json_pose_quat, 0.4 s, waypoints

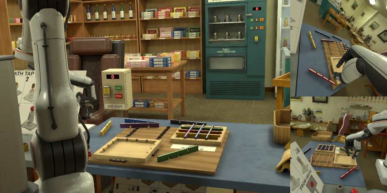R 435 221 147, 3 -12 -99, 83 -54 9, 8, tips 22 45 177, 22 87 178, 9 62 106, -14 57 94, -31 55 85. Base. Camera -547 -558 464, 86 46 -21, 46 -89 -5
{"arm": {"position": [0.435, 0.221, 0.147], "rotation": [0.060, 0.878, 0.474, -0.018], "gripper": 0.008, "thumb": [0.022, 0.045, 0.177], "index": [0.022, 0.087, 0.178], "middle": [0.009, 0.062, 0.106], "ring": [-0.014, 0.057, 0.094], "little": [-0.031, 0.055, 0.085]}, "base": [0.000, 0.000, 0.000]}

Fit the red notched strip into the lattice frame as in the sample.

{"arm": {"position": [0.432, 0.220, 0.059], "thumb": [0.021, 0.045, 0.177], "middle": [0.009, 0.061, 0.106], "ring": [-0.015, 0.057, 0.094], "little": [-0.030, 0.056, 0.085]}}
